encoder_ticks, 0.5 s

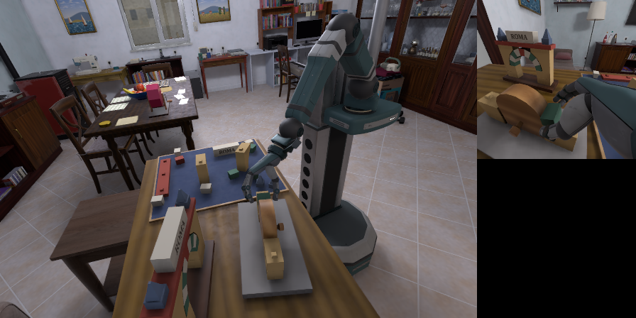R joints 73 40 101 -13 54, 294 -636 109, 58 -25 -77, -39 -92 0, 57, tips 15 11 125, 21 82 126, 4 83 126. Torso joints 636. Base. Camera 768 -887 589, -79 31 -53, 41 91 -9
2877,2504,3200,1898,2658,57,15,11,125,21,82,126,4,83,126,636,0,0,2048

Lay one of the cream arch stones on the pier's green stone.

2880,2455,3197,1950,2640,57,15,11,125,21,82,126,4,83,126,636,0,0,2048
